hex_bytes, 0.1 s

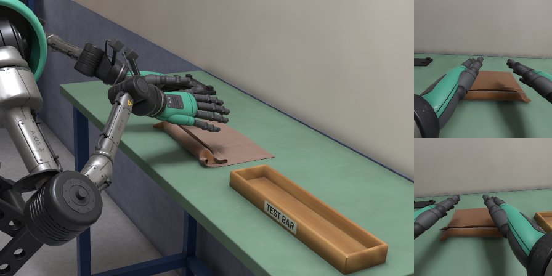R -39 493 1381, -1 72 70, 97 -17 19, 29, tips 56 104 74, 27 143 97, 4 153 102, -18 145 98, -40 120 89. L -57 493 1431, 57 71 -42, -72 18 -67, 30, tips 55 -104 75, 27 -143 96, 4 -153 102, -18 -145 98, -40 -123 86. Base. Camera 1427, 2 36 93, 100 -5 0

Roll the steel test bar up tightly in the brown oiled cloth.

8197B88287BD89E833B1980080080080080080080080080080080080080080080081584B8318438A57E0B00800800800800800800800800800800800800800800800800800800
